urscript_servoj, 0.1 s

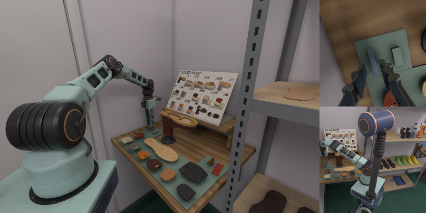R joints -5 70 -32 53 33 64 23, 691 -96 846, 1 -1 -100, -71 -71 0, 31. Torso joints 375. Base. Camera -234 -275 1284, 94 11 -32, 10 -99 -4
servoj([-0.0942, 1.2133, -0.5589, 0.9244, 0.5755, 1.1254, 0.3966])
rq_move(198)
set_torso([0.375])
set_base([0.000, 0.000, 0.0000])

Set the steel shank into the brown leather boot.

servoj([-0.0940, 1.2225, -0.5558, 0.9337, 0.5796, 1.1087, 0.4002])
